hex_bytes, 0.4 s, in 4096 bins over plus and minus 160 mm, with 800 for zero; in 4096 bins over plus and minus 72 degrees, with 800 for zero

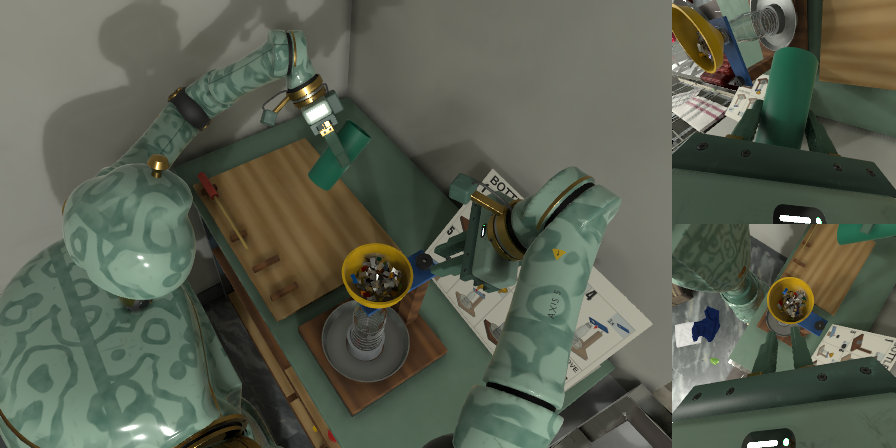R 163 574 364, -42 87 26, 26 -16 95, 20. L 27 678 666, 48 81 -35, -12 45 88, 56. Base. Camera 1845, 2 80 59, 100 -2 0

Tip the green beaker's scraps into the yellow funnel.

800800800800800800D2278DD887E47816BE9458F4800800800
